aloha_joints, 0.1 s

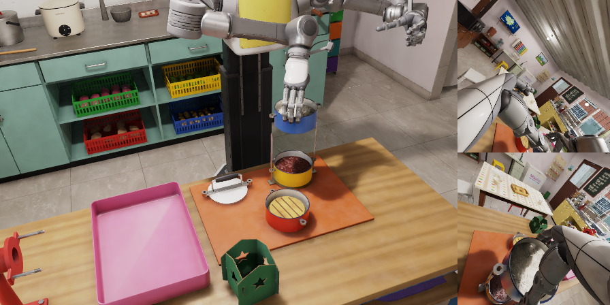R joints 94 46 -89 121 65 -98 131, 618 -96 278, 0 0 -100, 81 -59 0, 104, tips 8 -17 129, 25 121 129, 6 122 130, -12 119 129. L joints 10 73 -4 133 75 -15 92, 566 248 449, 13 -99 -4, -99 -13 -6, 104, tips 9 10 133, 25 -112 135, 7 -113 135, -11 -113 131. Torso joints 766. Base. Camera 1574 -606 888, -78 23 -58, 32 95 -5
[0.168, 1.277, -0.072, 2.327, 1.312, -0.259, 1.597, 1.00, 0.009, 0.010, 0.133, 0.025, -0.112, 0.135, 0.007, -0.113, 0.135, -0.011, -0.113, 0.131, 1.637, 0.807, -1.553, 2.119, 1.133, -1.704, 2.283, 1.00, 0.008, -0.017, 0.129, 0.025, 0.121, 0.129, 0.006, 0.122, 0.130, -0.012, 0.119, 0.129, 0.766, 0.000, 0.000, 0.000]

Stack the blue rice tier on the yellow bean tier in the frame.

[0.168, 1.277, -0.073, 2.327, 1.311, -0.259, 1.597, 1.00, 0.009, 0.010, 0.133, 0.025, -0.112, 0.135, 0.007, -0.113, 0.135, -0.011, -0.113, 0.131, 1.602, 0.796, -1.572, 2.108, 1.098, -1.686, 2.279, 1.00, 0.005, 0.020, 0.133, 0.022, 0.097, 0.135, 0.007, 0.104, 0.133, -0.009, 0.106, 0.132, 0.766, 0.000, 0.000, 0.000]
